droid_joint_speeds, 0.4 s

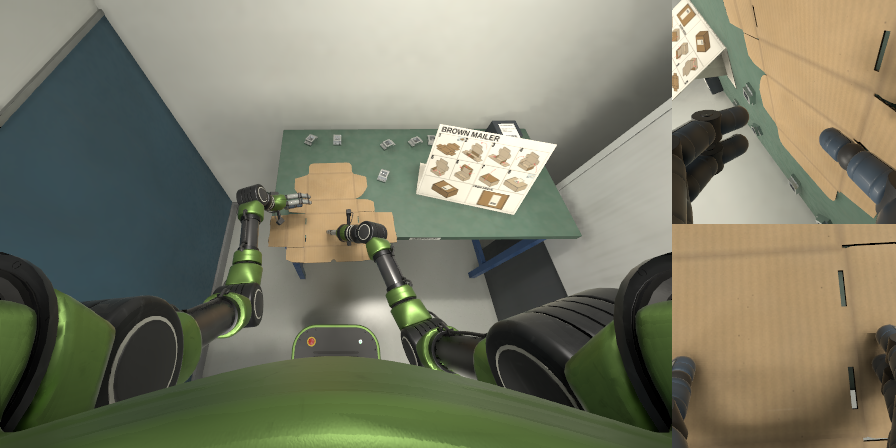R joints -17 -1 84 39 -54 76, 539 -45 19, 50 -1 -87, 6 -100 4, 126, tips 0 -76 145, 12 74 147, -12 73 147. L joints 6 12 77 17 -69 -90, 624 130 99, 35 -79 -50, 17 58 -80, 52, tips 0 35 145, 12 -34 147, -12 -34 147. Torso joints 746. Base. Head 0 62. Camera 95 0 913, 47 0 -88, 0 -100 0

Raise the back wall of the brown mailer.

[0.00, 0.00, 0.00, 0.00, 0.00, 0.00, 0.08, 0.000, 0.003, -0.002, 0.000, 0.000, 0.000, 0.000, 0.000, 0.000, 0.08, 0.02, -0.04, -0.03, 0.00, 0.11, 0.56, 0.000, 0.000, 0.000, 0.000, 0.000, 0.000, 0.000, 0.000, 0.000, 0.000, 0.000, 0.000, 0.000, 0.00, 0.00]
